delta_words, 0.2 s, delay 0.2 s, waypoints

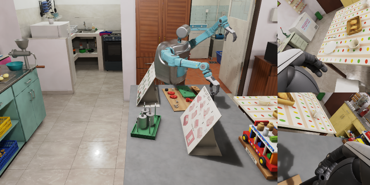R 589 722 1599, 1 100 0, 60 0 -80, 9, tips 15 34 125, 24 58 125, 6 59 125. L 947 448 2333, -1 100 0, -78 0 63, 69, tips 15 -5 125, 24 -89 126, 7 -89 126. Base. Camera 854, 0 41 91, 100 1 0

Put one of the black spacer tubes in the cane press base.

R left 1 up 9 away 2 tipleft 1 close 9t502510497i499495498m500497499 L right 4 down 6 away 3 close 1t500501500m500500500 B500500500
